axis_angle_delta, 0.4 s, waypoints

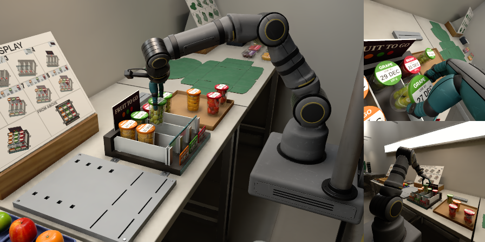R 498 138 954, 0 0 -100, 36 -93 0, 46, tips 13 9 105, 18 68 105, 4 69 106. Base. Camera 8 1035 1401, 37 -82 -45, -91 -42 2

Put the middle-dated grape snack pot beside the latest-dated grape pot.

position: 0.1 0.2 -4.6; rotation: -0.68 0.70 -0.20 2.5; gripper: 3.2; thumb: 0.1 2.0 -0.3; index: -0.1 -1.4 -0.2; middle: 0.0 -0.8 -0.1
base: 0.0 0.0 0.0
